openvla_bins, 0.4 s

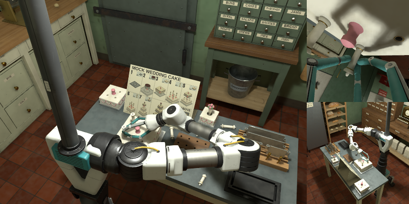R -144 153 1230, -84 33 43, -10 68 -72, 11, tips 0 -24 198, 5 2 199, -5 3 200. Base. Camera 1098, -3 -71 -70

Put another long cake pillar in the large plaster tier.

128 128 128 128 128 128 29 128 126 129 128 128 128 128 128 128 128 128 128
